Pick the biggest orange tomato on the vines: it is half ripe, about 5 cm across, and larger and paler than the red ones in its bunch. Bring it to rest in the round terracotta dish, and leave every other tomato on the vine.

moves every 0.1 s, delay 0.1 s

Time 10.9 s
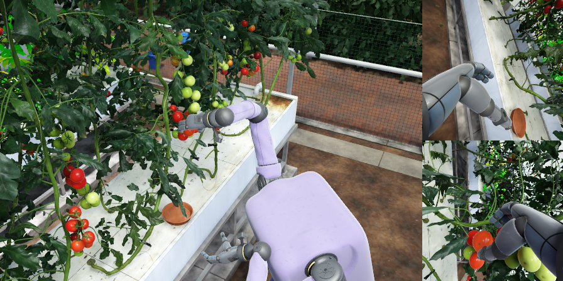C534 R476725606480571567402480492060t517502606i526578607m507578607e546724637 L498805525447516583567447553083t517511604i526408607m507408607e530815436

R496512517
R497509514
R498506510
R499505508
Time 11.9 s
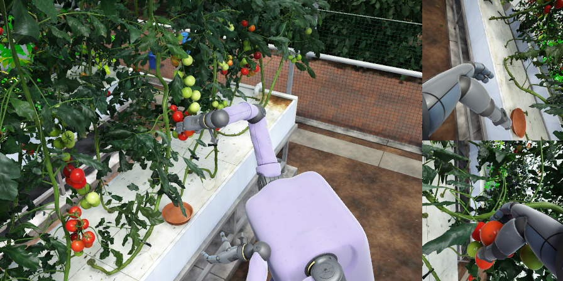C534 R472732616480571568402480492060t517502606i526578607m507578607e545730646 L498805525447516583567447553083t517511604i526408607m507408607e530815436

R501499501t500505500
R501499500t500504500i500495500m500495500
Rt500504500i500495500m500495500
Rt500504500i500495500m500495500
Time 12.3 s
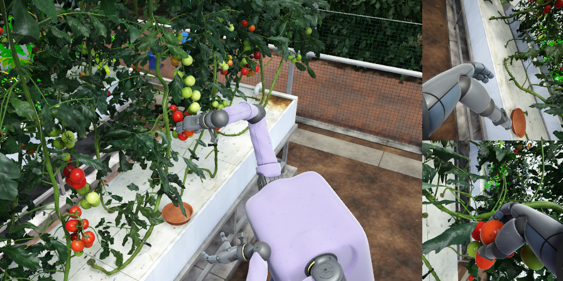C534 R472732616480571568402481492049t517507606i526572607m507572607e545730646 L498805525447516583567447553083t517511604i526408607m507408607e530815436

Rt500501500i500495500m500495500
Rt500499500i500495500m500495500
Ri500494500m500494500
Ri500494500m500494500
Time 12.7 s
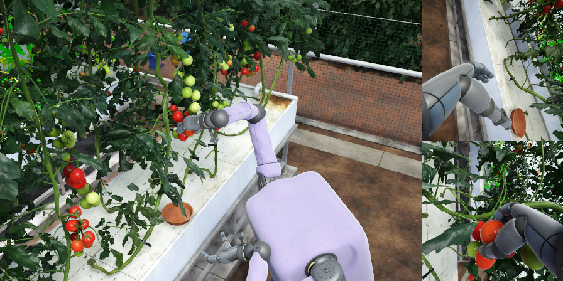C534 R472732616480571568402480492042t517508606i526566607m507566607e545730646 L498805525447516583567447553083t517511604i526408607m507408607e530815436

Rt500504500i500497499m500498499
Rt501514499i500493498m500497499
R503499499t501523497i500488496m500494498
R504498499t501524496i500485495m500492498
R505498498t501523495i500482494m500489497
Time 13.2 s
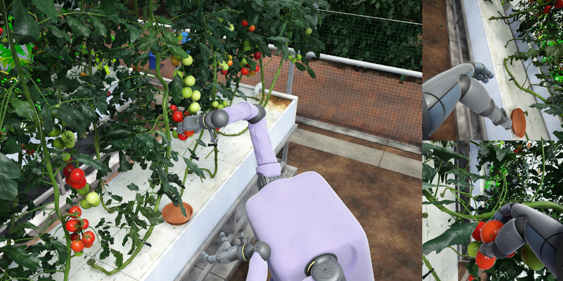C534 R472733616480571568402480492036t517512606i526564607m507564607e545730646 L498805525447516583567447553083t517511604i526408607m507408607e530815436

R506498497
R508497496t502520496i500481494m500488497
R509497496
R510497495
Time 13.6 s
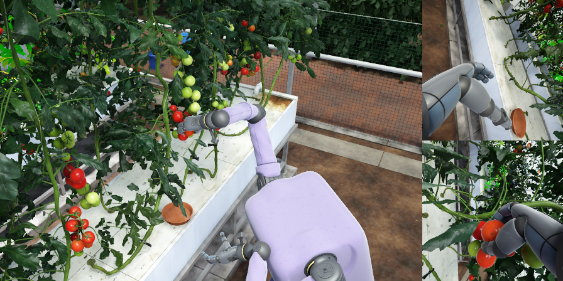C534 R473733616480571567402480492032t516516605i526564607m507564607e546730646 L498805525447516583567447553083t517511604i526408607m507408607e530815436

R511497495
R512496494t502518496i500481494m500488497
R513496493
R514496493
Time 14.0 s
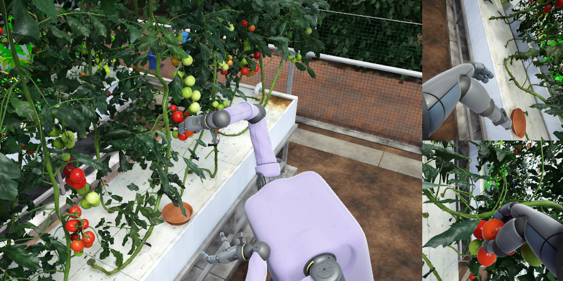C534 R474733616480571567402480492033t516519605i526568608m507568608e546730646 L498805525447516583567447553083t517511604i526408607m507408607e530815436

R515496492
R515496492
R515496491
R504497498500500500500
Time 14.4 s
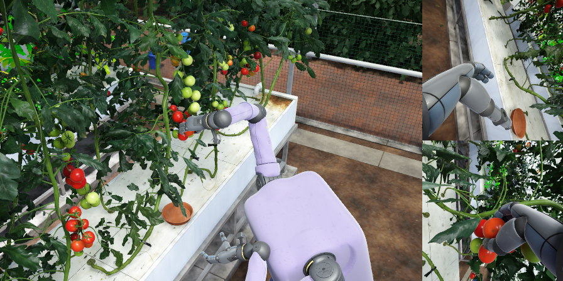C534 R475733616480572567402480493034t517523605i526572608m507572608e547730646 L498805525447516583567447553083t517511604i526408607m507408607e530815436

hold
hold
hold
hold
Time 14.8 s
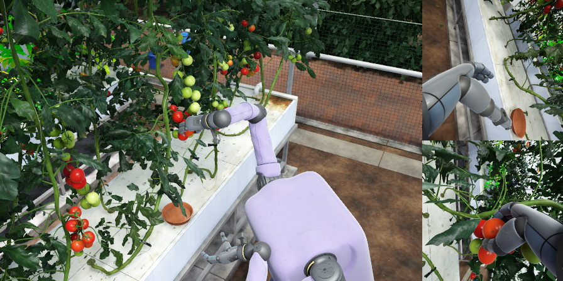C534 R474733616480572567402480493033t517521605i526570608m507570608e547730647 L498805525446516583567447553083t517511604i526408607m507408607e530815436

R505497498
R504497498501500500500
R504497498 L502498499
R503498498
R503498499
R502498499
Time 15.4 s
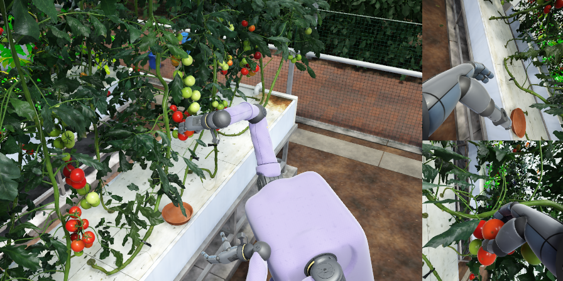C534 R474733616480571567402479493033t517519605i526568608m507568608e547730647 L498805525447516583567447553083t517511604i526408607m507408607e530815436

R502498499t501517496i500480494m500487497
R501498499i500482494m500489497
R501498499t501517496i500487496m500493498
hold
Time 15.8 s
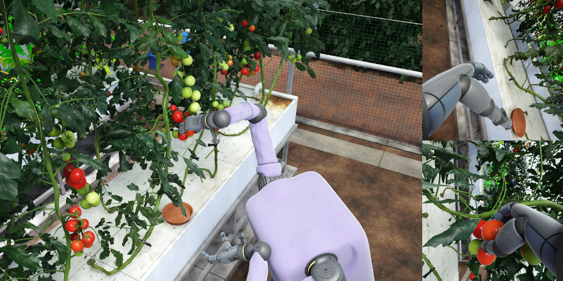C534 R474733616480571567402480493031t517517605i526564607m507564607e546730646 L498805525447516583567448553083t517511604i526408607m507408607e530815436

R504498499
R505498499
R504498499
R504499499
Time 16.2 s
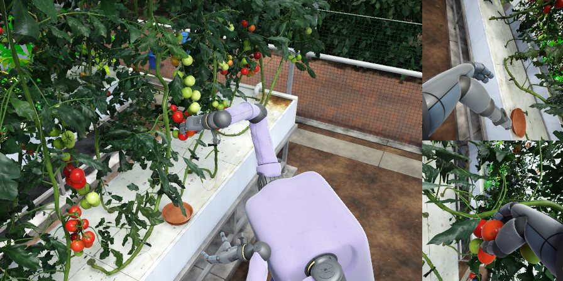C534 R475733616480571567402480493031t517517605i526564607m507564607e547730646 L498805525447516583567447553083t517511604i526408607m507408607e530815436

hold
hold
R503497499
R508494495
R514491491500499501500
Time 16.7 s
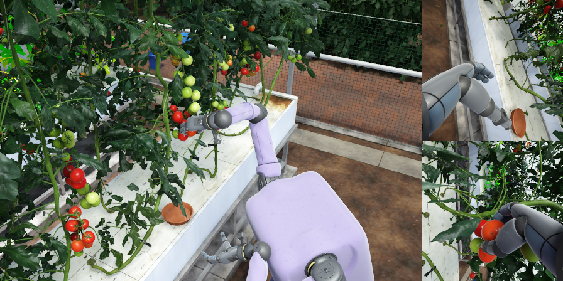C534 R475733616480571567402480493032t517517605i526564607m507564607e547730646 L498805525447516583567447553083t517511604i526408607m507408607e530815436

R522487486499498503500
R530485483499496504500
R539485481498494504500t502519495
R546487482496491505500t502521494i500485495m500492498
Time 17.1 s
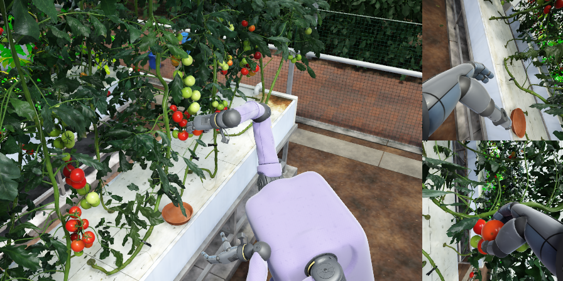C534 R484728610476571566403476490032t517517605i526564607m507564607e552728645 L498805525447516583567447553083t517511604i526408607m507408607e530815436

R548495486494487505500e515513516
R545504493493485503500t502521495
R535514501492484501500
R526520507492484500500
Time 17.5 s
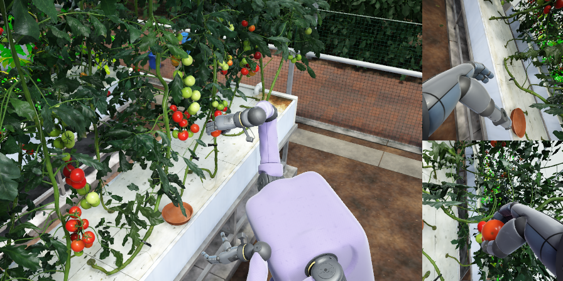C534 R503727604460573555408469475031t517517605i526564607m507564607e559734652 L498805525447516583567447553083t517511604i526408607m507408607e530815436

R518526511493484499500
R512529513493483498500
R505533514492484495500
R498536515492485493500
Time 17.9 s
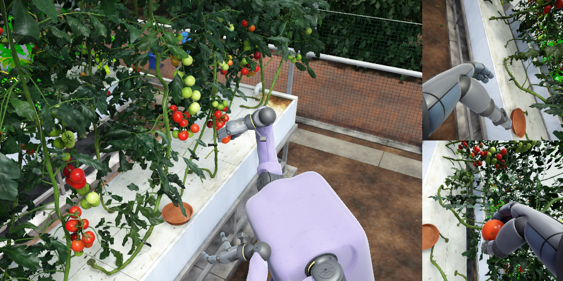C534 R510738608449579535417465457031t517517605i526564607m507564607e556752665 L498805525447516583567447553083t517511604i526408607m507408607e530815436

R487538514494489491500
R477539514495493490500
R469537510497498489500
R464534507499502489500
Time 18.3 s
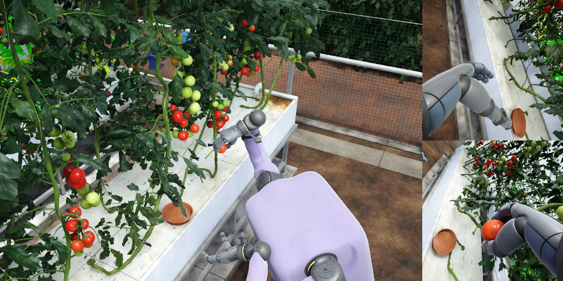C534 R505756615455587518421470446031t517517605i526564607m507564607e542776671 L498805525447516583567447553083t517511604i526408607m507408607e530815436

R462533504502506490500
R462534504504508491500
R464536505505509492500
R466537506506508493500
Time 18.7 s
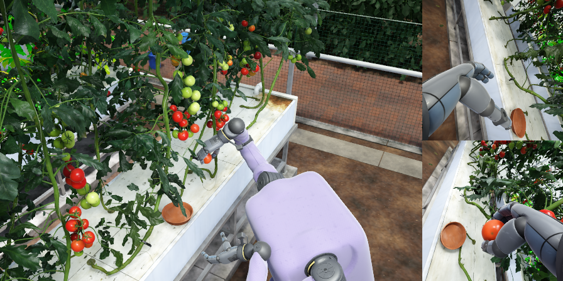C534 R488771617471593522414484452031t517517605i526564607m507564607e536785671 L498805525446516583567447553083t517511604i526408607m507408607e530815436

R469540506507507494500
R472542506508506495500
R475544504508504497500
R476544501509501498500
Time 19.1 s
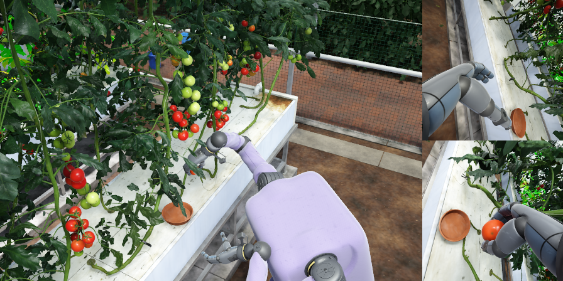C534 R474790621483593533408498461031t517517605i526564607m507564607e534788670 L498805525446516583567447553083t517511604i526408607m507408607e530815436

R476545498510498499500
R476544497510495501500
R479545494507492504500
R482545492505489506500
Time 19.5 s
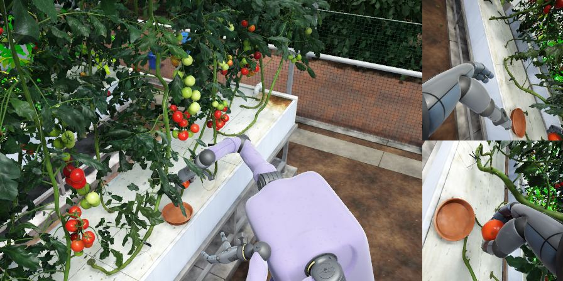C534 R463810621484587546409505459031t517517605i526564607m507564607e534785670 L498805525446516583567447553083t517511604i526408607m507408607e530815436

R487544489503488506500
R492541488501488506500
R497532490499490505500
R500523493498492504500
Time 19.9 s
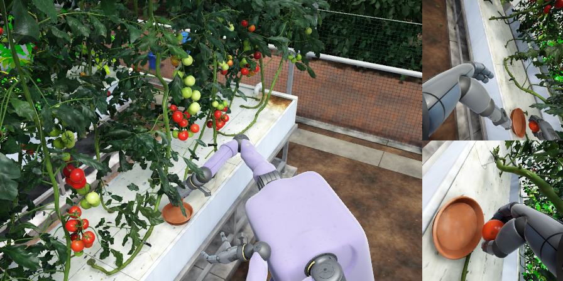C534 R456829616470583547416501445031t517517605i526564607m507564607e533785669 L498805525447516583567447553083t517511604i526408607m507408607e530815436

R501511496
hold
hold
hold
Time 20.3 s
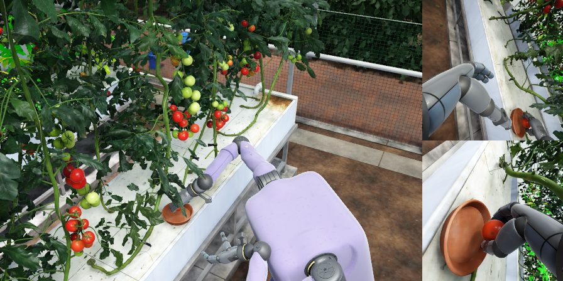C534 R455836614464582544421497439031t517517605i526564607m507564607e533788670 L498805525447516583567447553083t517511604i526408607m507408607e530815436

hold
hold
R502497502
hold
R502497502
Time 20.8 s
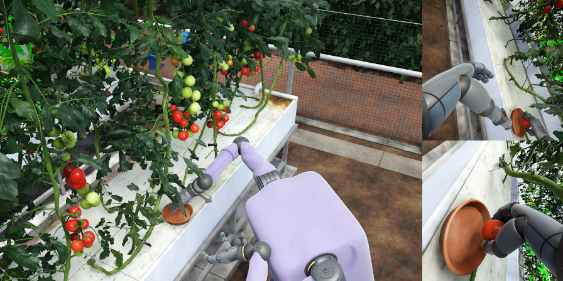C534 R455836614464583543421497439031t517517605i526564607m507564607e533789670 L498805525447516583567447553083t517511604i526408607m507408607e530815436

hold
hold
hold
R500505502e497487498
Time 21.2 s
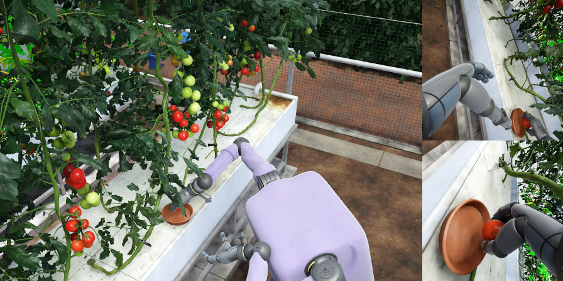C534 R455836615464583543420497439031t517517605i526564607m507564607e533790670 L498805525447516583567447553083t517511604i526408607m507408607e530815436

R498511502e493481497
R499513502e491481497
R501511501e491486497
R502508501
